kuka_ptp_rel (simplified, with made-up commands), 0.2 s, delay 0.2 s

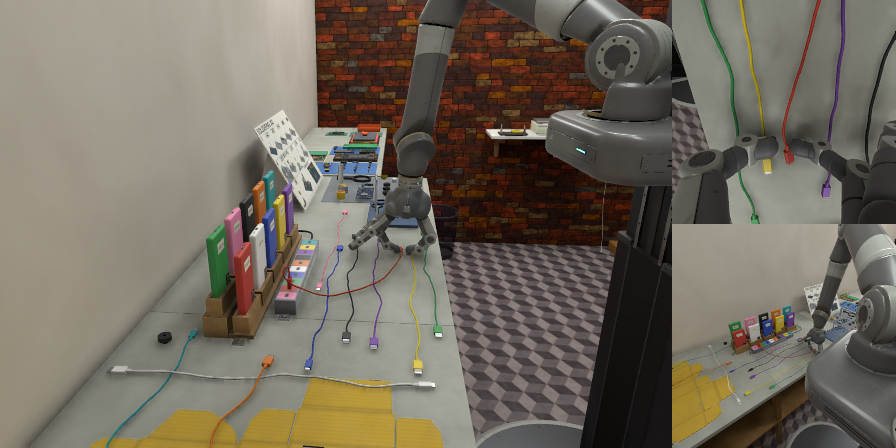R joints 47 57 8 117 -60 6 27, 408 -277 808, 7 -1 -100, 97 -23 7, 13, tips 0 -19 158, 30 124 157, 0 17 160, -30 125 157. Torso joints 905. Base. Camera 583 951 1338, 0 -94 -34, -100 1 -1

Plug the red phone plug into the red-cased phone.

GRIP(13.0)
